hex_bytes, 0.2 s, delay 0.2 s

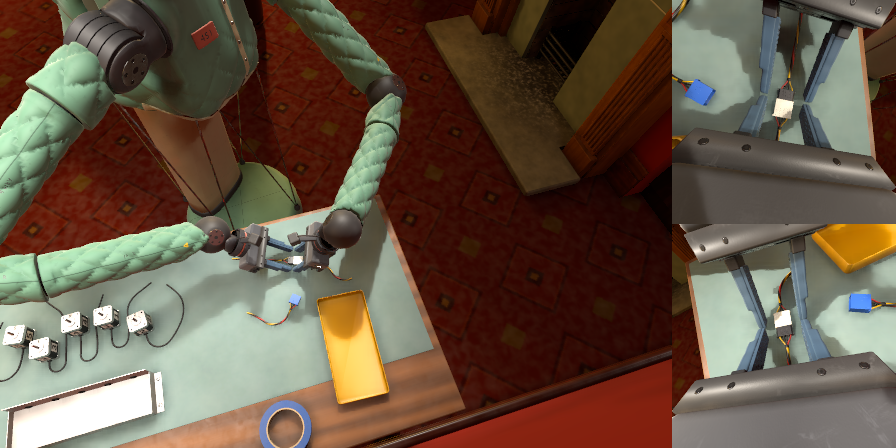R -124 1014 443, 80 60 -3, -3 0 -100, 46. L -92 1014 442, -53 85 2, 4 0 100, 46. Camera 1031, 0 88 47, 100 -1 0

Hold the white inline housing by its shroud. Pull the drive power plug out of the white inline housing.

8008007FF80080080093D80A7F57FC7F58097FCFFF
